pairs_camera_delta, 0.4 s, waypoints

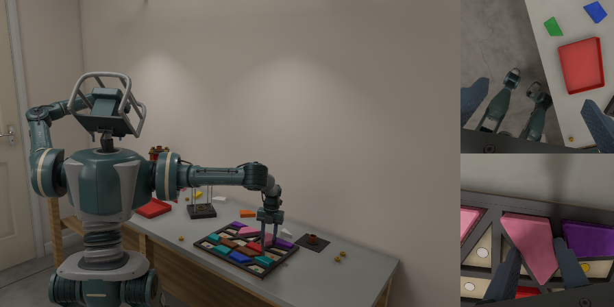R 167 359 1496, -5 97 25, 95 12 -28, 40. L -596 -72 1662, -4 97 26, 93 -7 37, 110. Base. Camera 764, 4 -96 -26

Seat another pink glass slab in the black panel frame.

R: position x=+0 y=+7 z=+2 rotation rx=+0.1 ry=+0.0 rz=+0.0 grip=-10 | L: position x=+0 y=+0 z=+0 | base forward=+0 left=+0 turn_left=+0.0
